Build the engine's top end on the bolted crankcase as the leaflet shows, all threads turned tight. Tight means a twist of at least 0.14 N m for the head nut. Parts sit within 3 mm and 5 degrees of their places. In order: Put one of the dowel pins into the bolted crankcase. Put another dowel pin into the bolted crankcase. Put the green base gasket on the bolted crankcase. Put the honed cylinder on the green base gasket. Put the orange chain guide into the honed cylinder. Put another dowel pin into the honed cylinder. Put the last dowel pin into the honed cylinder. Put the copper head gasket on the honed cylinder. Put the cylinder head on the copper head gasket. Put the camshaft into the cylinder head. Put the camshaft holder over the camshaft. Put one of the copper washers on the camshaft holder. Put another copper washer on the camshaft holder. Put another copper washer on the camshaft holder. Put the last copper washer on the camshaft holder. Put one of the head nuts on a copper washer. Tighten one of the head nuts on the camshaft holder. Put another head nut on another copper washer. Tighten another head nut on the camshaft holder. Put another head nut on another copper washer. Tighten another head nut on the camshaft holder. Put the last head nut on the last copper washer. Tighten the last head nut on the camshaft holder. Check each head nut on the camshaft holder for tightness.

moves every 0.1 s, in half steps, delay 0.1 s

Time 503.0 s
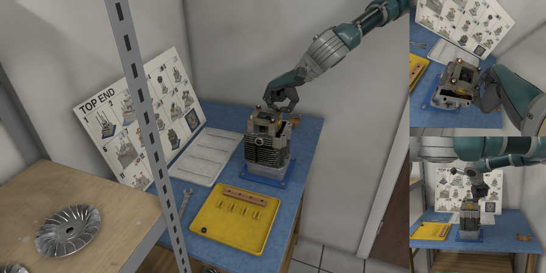C534 R545610435496600503431496572002t519535606i518558608m507545563r490542556l478541551e637541456

R501498496503598499500
R501498496504574498500e417508491
R501498496504548498500
R501498496503526499500
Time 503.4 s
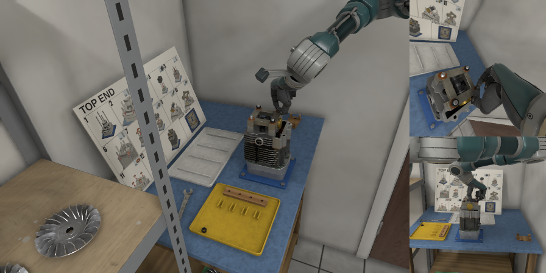C534 R545610435499600505487495599003t518534606i518558608m507545563r490542556l478541551e615542455

hold
hold
hold
hold
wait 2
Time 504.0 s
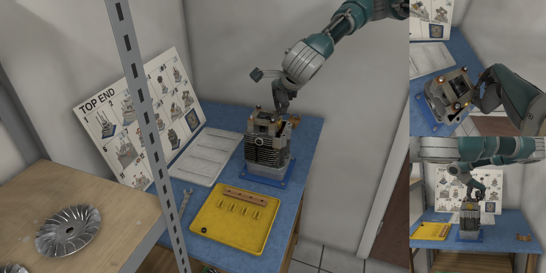C534 R545610435500600505495495600003t518534606i518558608m507545563r490542556l478541551e611543454

R499496494
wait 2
R501498496500494500500t500505498i501494497
R499498497500486500500t500501500i500499500
R499498497500472500500t500499500i500501500
R499498497500454500500t500498500i500502500
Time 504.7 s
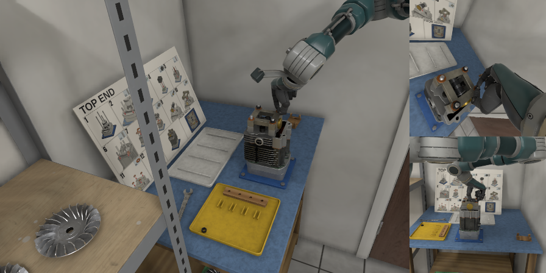C534 R545610435500600505490495599002t518534606i518558609m507545563r490542556l478541551e612543454

R501500498500430500500t500497500i500503500e577486510
R503500499498410499500t500497500
R504498498497396501500t500499500i499503500m500500501r500500501l500500501
R502498497499390502500m500499505r500500503l500499503e620492493
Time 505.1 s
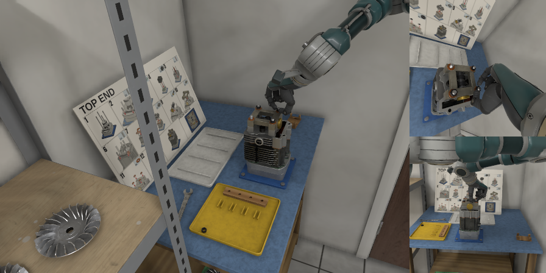C534 R545610435498600504445495583007t518532606i518561609m507545563r490542556l478541551e627541456

R501498498499404502500i500501499m500500506r500499504
R498500499499420502500m500500506r500498507l501498505
R499502497499430502500m499500506r500500504l501500504
R499500497497434501500r500500504l500500503
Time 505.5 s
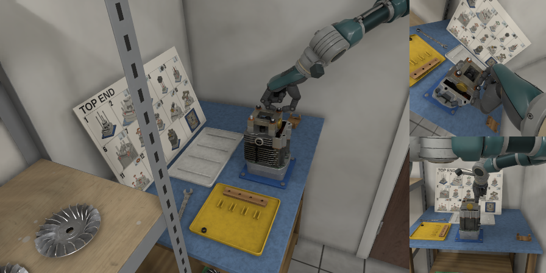C534 R545609434496600502406496534007t518532606i518563608m507545568r490542559l478540554e645539455

R501498498497438501500r500500502l500500502
R500498500499440502500m500500502r500499503l500500502
R499498497499442502500
R499498497499440502500m500499501l501500501
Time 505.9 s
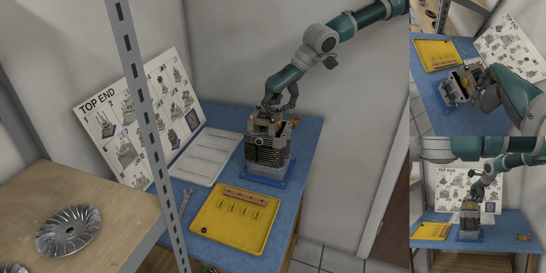C534 R545610435496600499402496482007t518532606i518563608m506544573r490541565l478539558e648539454

R499498497500432500500e471510507
R501498496500426500500
R500496493497420501500
R499498494497404501500
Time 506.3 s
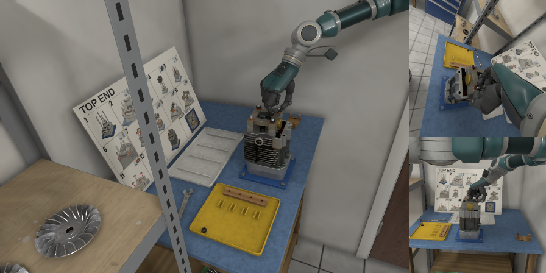C534 R544610435496600498417496444007t518532606i518563608m506543574r490540566l479540559e642540455

R499500494498390499500e405530502
R499498494498392499500
R503500495498402499500
R503498495500428500500
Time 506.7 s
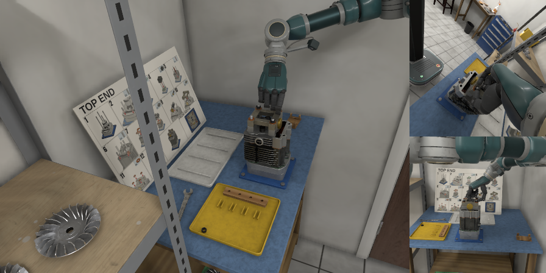C534 R544609434499600495484494401007t518532606i518563608m506543574r490540566l479540559e624545456

R502498497501454498500
R504498498501476498500
hold
R501500498
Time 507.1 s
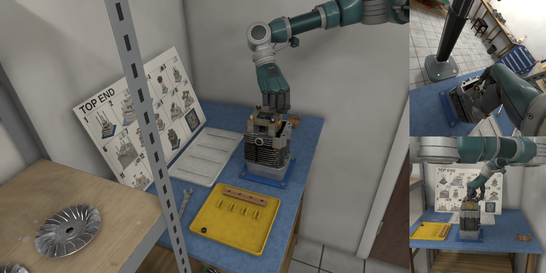C534 R544609434501600494521494403007t518532606i518563608m506543574r490540566l479540559e613546454

hold
Rt499502500i500497500
R502500497t499505500i500495500
R502500497502502501500
R502500497502508501500t500499500i501495500
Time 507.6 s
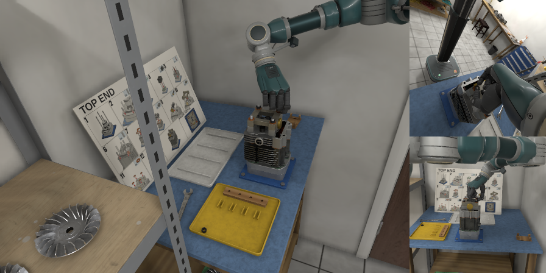C534 R544609434501600494523494403004t517533606i518561608m506543574r490540566l479540559e613546454

R503498495500516500500i500499500e508494503
R503500495500526500500t501506496i501493496m500500499r500500499l500500499
R501500498500536500500t502516492i502487491m500500497r500500497l500500497
R501500498500550500500t503518490i504484489
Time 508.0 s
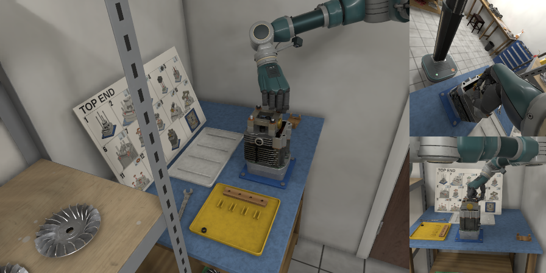C534 R544609434500600495512495401002t517533606i518557608m506543574r490540566l479540559e616545455

R502500497500562500500t503518490m500500497r500500497
R503500495502566501500t503520489i499483489m500500497r500500497l501501498
R499500497502566501500t504521488i503481488m500500497l501501498
R499502497500566500500t504521487i504481487m500500497r500500497l500501498e556490499
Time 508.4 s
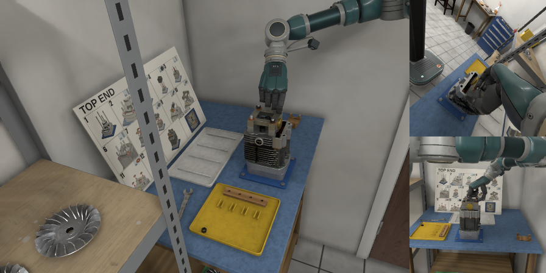C534 R544609434498600495470495405002t516534606i519557608m506543570r490540562l479540556e628545456

R499502497500568500500m500500497r500500497l500500498
R501502498500568500500
R501502498502566501500m500500497r500501497l500501498
R501502498503566499500
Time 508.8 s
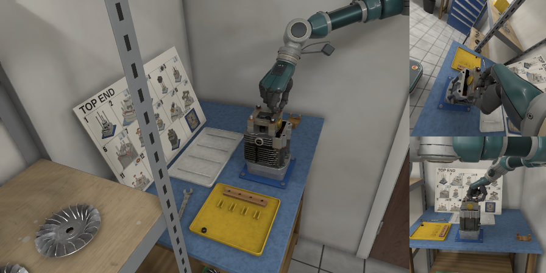C534 R544609434496600496428495430001t516534607i519557608m506543566r490540559l479541553e640543455

R501502498503566499500
R501502498500566500500t505521486m500501499r500501499l500500499
R501502498500564500500
R502502497502564501500
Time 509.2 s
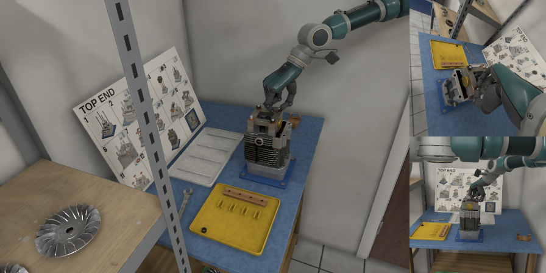C534 R544609434495600498404495472002t516534607i519557608m506543564r490541557l478542552e648542454

R502502497503564499500m500501499r499501499
R502502497503566499500
R502502497502566501500
R501500498502566501500e464502507
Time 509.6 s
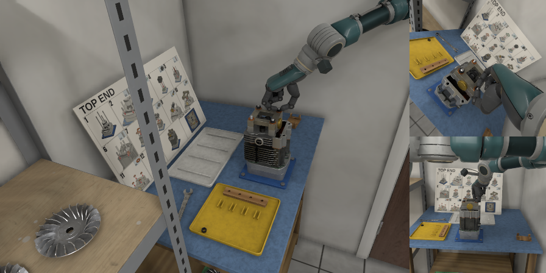C534 R544609435495600501402495518002t517534607i519557608m506545563r490542556l478541551e648543454

R501500498502568501500
R501500498503568499500
R502500497501566498500
R502500497501558498500
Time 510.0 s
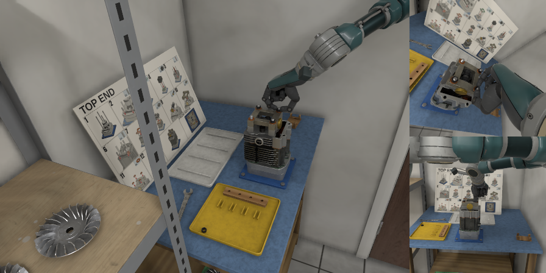C534 R545609435495600503422495562002t517534607i519557608m506545562r490542556l478541551e639544455

R501500496503548499500
R502500497503534499500
R502498497501524498500
hold
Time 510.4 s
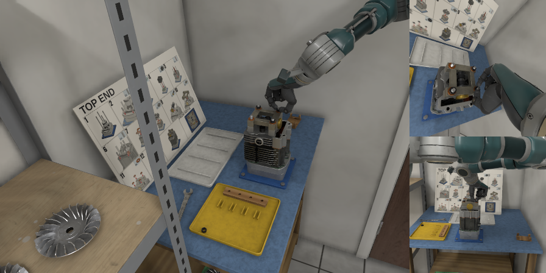C534 R545609435497600504448495585002t517534607i519558608m506545562r490542556l478541551e628546456

R501500496501504498500
hold
hold
Rt502514492i502487492
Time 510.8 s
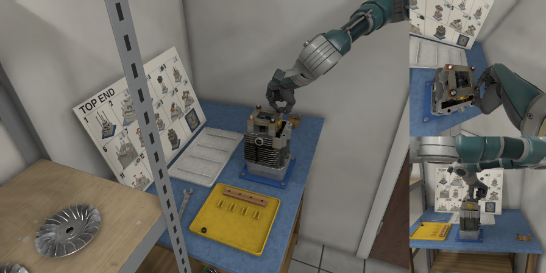C534 R545609435498600505453495588002t517534607i519558608m506545562r490542556l478541551e626546456

Rt500502499i500497499
Rt500499500i499501500
R499500497t500498500
Rt501497500i500502500
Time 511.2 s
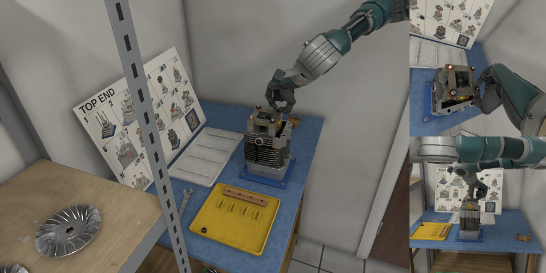C534 R545609435498600505453495588002t517534606i519558608m506545562r490542556l478541551e625546456

Rt500496501i500503500
Rt500496500i499506500m500499503r500499502l500499501
Rt500499500i499504500m500499506r500499504l500499503
Rr501497505
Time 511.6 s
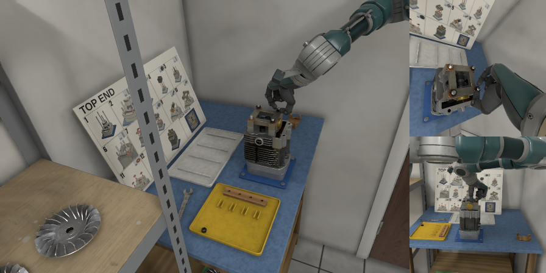C534 R545609435498600505453495588008t517530607i519561608m506545563r490542556l478541551e626547456

Rm500500506r500499506l501499505
R502498497m500500506
Rr500501503l500500503
Ri500500499r500500502l500500502
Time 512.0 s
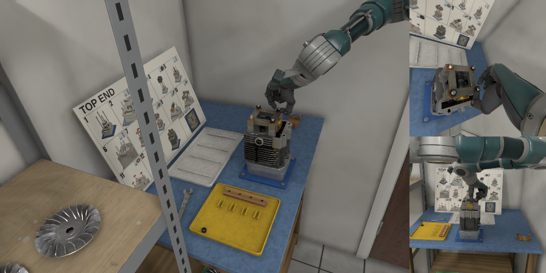C534 R545609435498600505453495588009t517530607i518564608m506544571r490540563l478540556e626546456

Rm500500501r500500502
Rm500500501r500500502
R499498497500492500500l501500501
R501498496500474500500
R502500497500450500500e558486500
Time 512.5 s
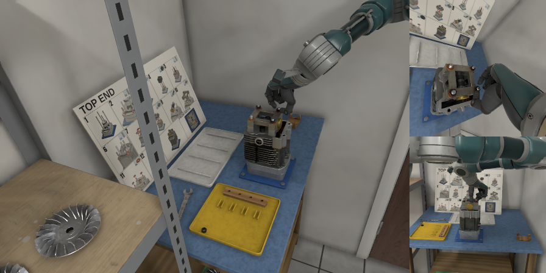C534 R545609435498600505453495588009t517530607i518564608m506543574r490540566l478540558e626546456

R503500499499426502500l500499501
R501498498499412502500
R501498498499414502500e576484491
R499498497497420501500
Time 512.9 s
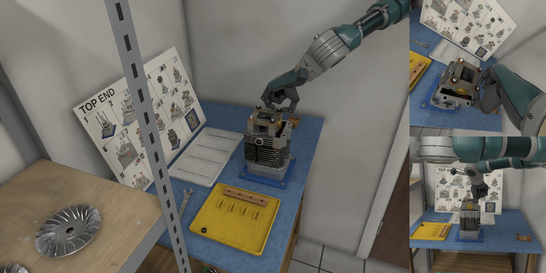C534 R545610435496600503416495554009t517530607i518564608m506544574r490540566l479539560e641544455

R498500496497424501500
R499498497499430502500
R501498498499436502500
R501498498499438502500
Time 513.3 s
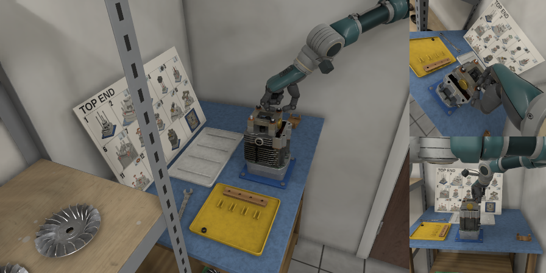C534 R545610434496600500400496501009t517530607i518564608m506544574r490540566l479539560e649542454

R498498499499436502500
R498498496499434502500
R499498494500432500500
R499498494498430499500
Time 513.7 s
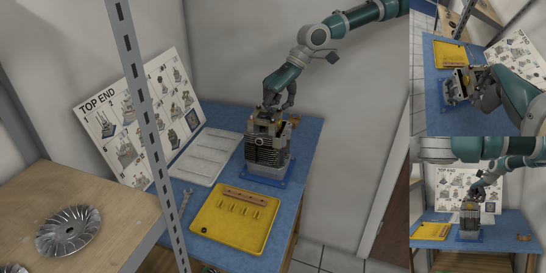C534 R544609435495600498410495456009t517530607i518564608m506544574r490540566l479539560e646542454

R501500496498414499500
R501500496497394501500
R499498494497384501500
R499498494498382499500
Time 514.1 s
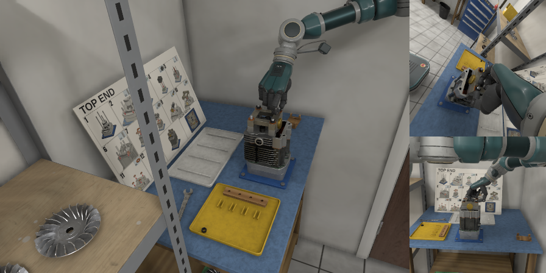C534 R544610434498600496454495412009t517530607i518564608m506544574r490540566l479539560e632544456

R502498494500390500500
R503498495500402500500e409496485
R504498498501426498500
R503498499502450497500
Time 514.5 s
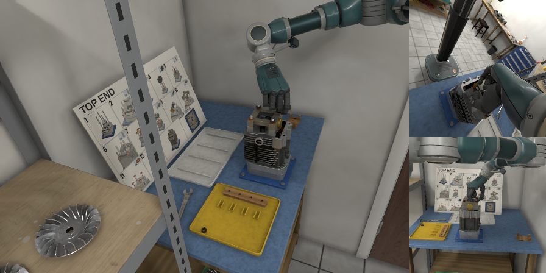C534 R544609434500600494531494405009t517530607i518564608m506544574r490540566l479539560e611546454

R504500498501474498500
hold
hold
hold
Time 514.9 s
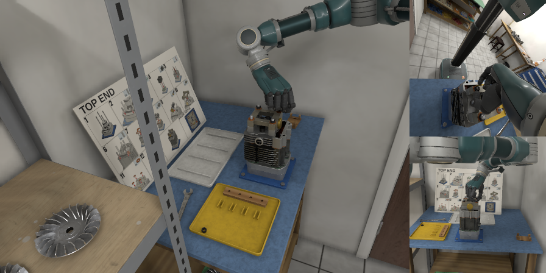C534 R544609434502600495552494415009t517530607i518564608m506544574r490540566l479539560e606546453

Rt500502500i500498500
R502498497503502499500t500505500i500495500
R502498497503508499500
R502498497500516500500i500495500
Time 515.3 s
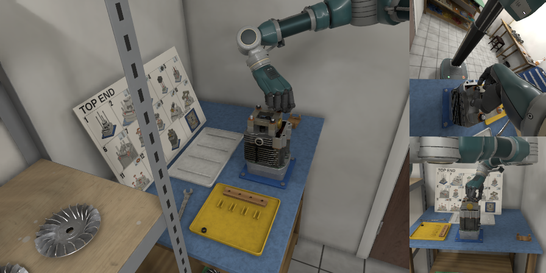C534 R545609434503600496551495414005t517533607i518561608m506544574r490540566l479539560e606546453

R502500497500526500500t500498499i500495500
R502500497500536500500i501495500
R502500497500550500500i500499500e542496509
R501500498502560501500t501509497i501494496m500500499r500500498l500501499
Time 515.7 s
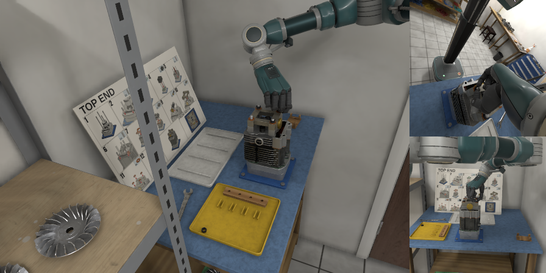C534 R545609433502600495531494405004t517531606i519557608m506544574r490540566l479539560e610546454

R500500500502566501500t503517492i503487491m500500497r500500497l501500497
R501500498500566500500t503522488i504481486
R502500497500566500500m500500497r500500497l501501497
R502500497502566501500t502521488i505479485m500500497r500500497l501500497e565492503
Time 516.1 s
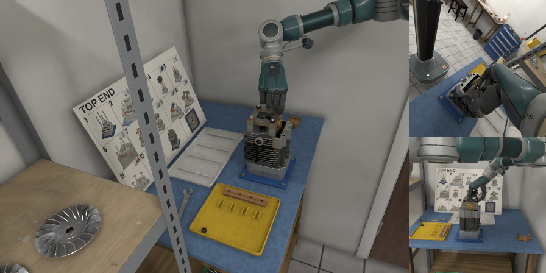C534 R544609434500600495483495402002t518533606i518558609m506544571r490540563l479539557e622545456

R503500495502566501500m500500497l501500498
R503500495502566501500m500500497r500500497l500500498
R503500495500566500500
R503502495500566500500i505479484m500500497r500501497l500500498
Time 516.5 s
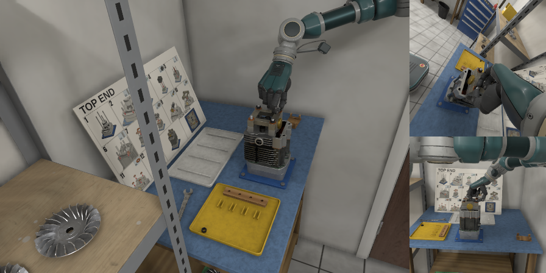C534 R544609434497600496439495421002t519534607i518558609m506544568r490540560l479539554e635544456

R503502495502566501500
R503502495502566501500t500520487m500500497r500501498l500501498
R503502495500566500500
R503502495501564498500
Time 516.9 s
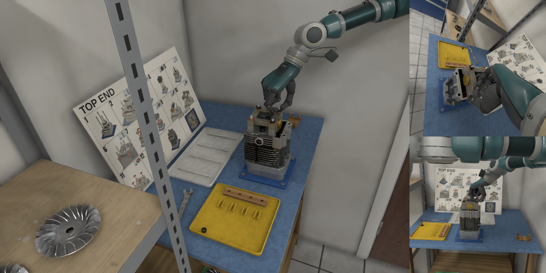C534 R544609435495600498409495459002t520534606i518558609m506544564r490541557l479540552e646543454

R503502492501564498500t499520488m500501499r499501499l500501499
R503502492502564501500
R503502492502564501500e496498502
R502502494503564499500
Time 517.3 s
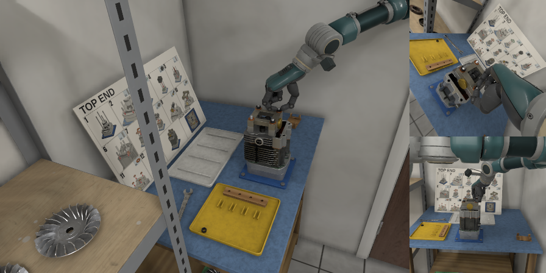C534 R544609435495600500400495505002t519535607i518558609m506545563r490542556l478541551e649543454

R502500494503566499500
R501500496502566501500
R499500494502558501500i505478482r500501499
R499500494501548498500
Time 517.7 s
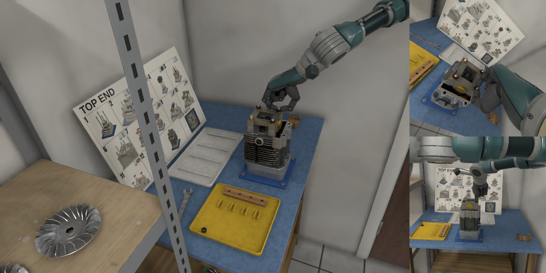C534 R545609435495600502414494550002t518534607i518558609m506545563r490542556l478541551e644543455

R501500496501534498500
R501500496503524499500
hold
R499500497501504498500
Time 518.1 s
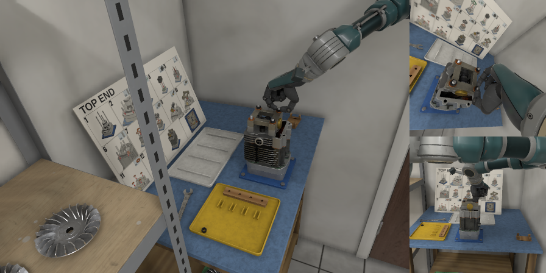C534 R545609435496600504428494569003t516534607i519558609m506545563r490543556l478541551e637545456

hold
hold
Rt502513494i503485490
Rt500502499i500497499
Rt500499500i500501500
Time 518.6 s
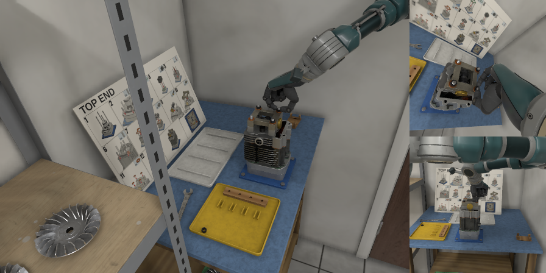C534 R545609435496600504428495569003t516534607i518558609m506545563r490543556l478541551e636545456

Rt501498500i501502500
Rt500497500i500503500
Rt500497500i500503500
Rt500496500i499505499m500499503r500499502l500499501
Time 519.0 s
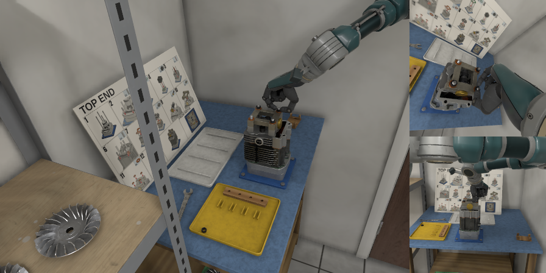C534 R545609435497600504428495569005t516532607i519559609m506545563r490543556l478541551e636545456

R502498497t501499500m500500506r500499504l500499503
Ri499502499m500500506r500497505l501497504
Ri500500499m500500506r500499506l501499506
Rt501501500m500499505l500500504
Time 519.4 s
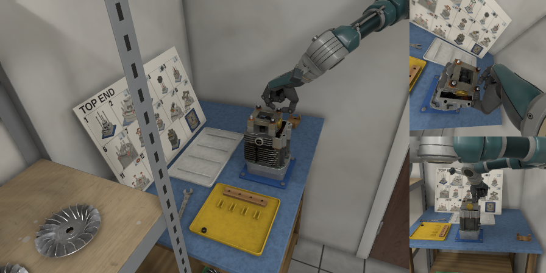C534 R545609435497600504428495569010t516529607i518564609m506544568r490541559l478540554e636545456

Rm500499504r500500504l500500502
Rm500500502l500500502
Rm500500501r500500502
hold
R499494497r500500501l501500501
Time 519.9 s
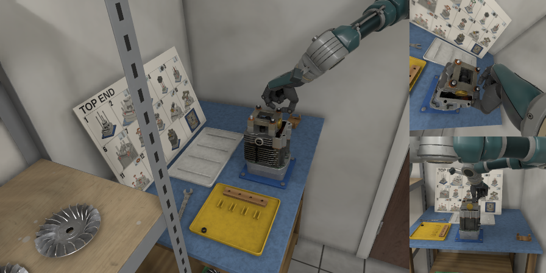C534 R545609435497600504428495569009t517530607i518564608m506543574r490540565l478539559e636545456

R499480497
R501472496e504484501
R502474497
R502480497
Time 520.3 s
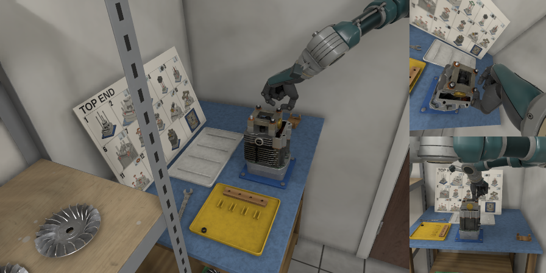C534 R545606435497600504428495569008t517530607i518564608m506543574r490540566l479539559e636543456

R501488498
R499494497
hold
hold
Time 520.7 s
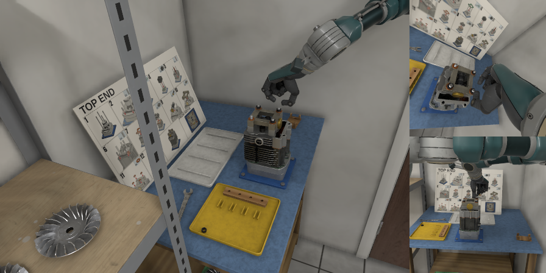C534 R545603435497600504428495569008t517530607i518564608m506543574r490540566l479539559e636542456

hold
hold
Re508516498
Re511528498
Re509530497
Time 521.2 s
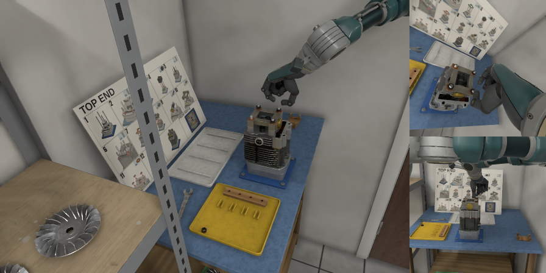C534 R545603435497600504428495569008t517530607i518564608m506543574r490540566l479539559e637543456

Re509526497
Re508528496
Re512532496
Re511532495
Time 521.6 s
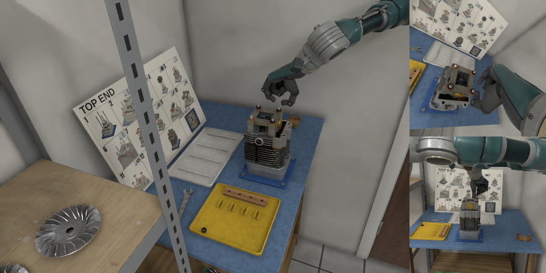C534 R545603435497600504428495569008t517530607i518564608m506543574r490540566l479539559e638550455

Re511530495
Re504528493
Re507532493
Re508534491
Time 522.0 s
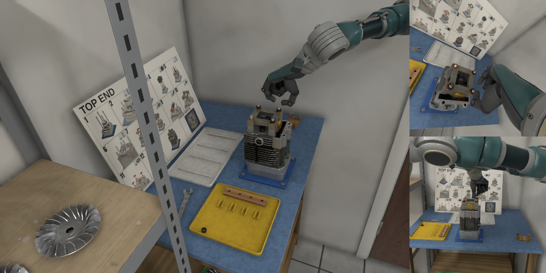C534 R545603435496600504428495569008t517530607i518564608m506543574r490540566l479539559e639557454

Re507536490
Re505538489
Re504530491
hold
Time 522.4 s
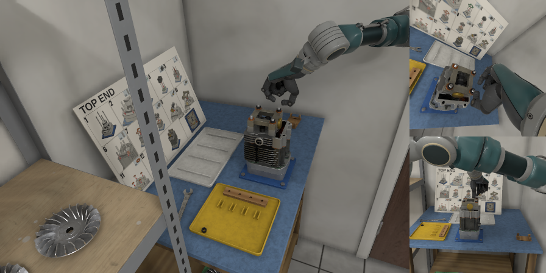C534 R545603435496600503428495569008t517530607i518564608m506543574r490540566l479539559e640565452

hold
hold
R494476491500498500500i500499500
R483456479500496500500t500503499i500497499m500500499r500500499l500500499
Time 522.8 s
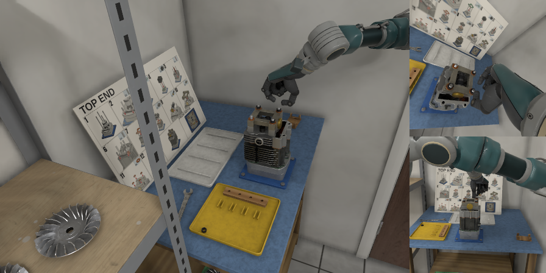C534 R545603435497600504428495569008t517530607i518564608m506543574r490540566l479539559e640567451

R454466450500494500500t500500499i499500500m500500501r500500501l500500501
R429492426500492500500t500501500i500499500r500500501l500500501
R415520415500490500500r500500501
R418538414502490501500
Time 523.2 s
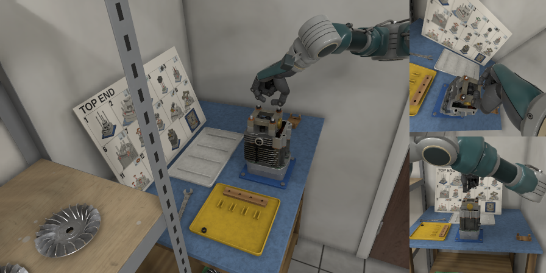C534 R533598423496600503424495565007t517531606i518563608m506543574r490540567l479539560e625573449

R425552418502490501500r500500499l500500499
R428558421500490500500e426540456
R430564422500490500500e433536453
R428566423501490503500e438536449
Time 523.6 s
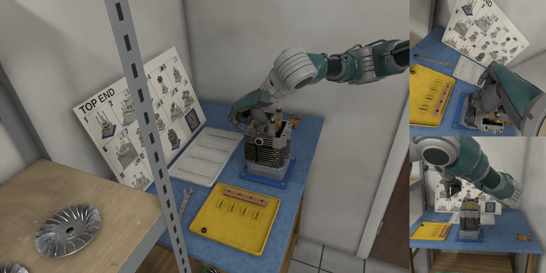C534 R516610406497600503420495559006t517532606i518562608m506543575r490540566l478539559e605584440

R430572425501490503500e444536446
R432574428499490502500e448532444
R434578430499490502500e452530442
R436582433499490502500e456528440
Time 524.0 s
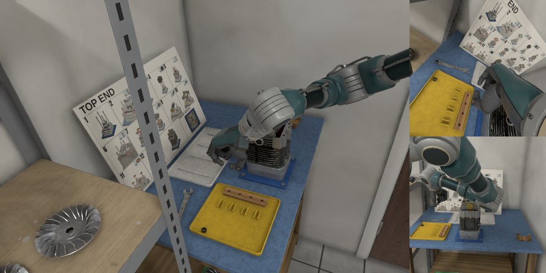C534 R501625391496600503416495553006t517532606i518562608m506543575r490540566l478539559e592591428

R441588437502490501500e460526437
R447590443502490501500e466524439
R459582456499492502500e476520450
R476566472499494502500e487516465
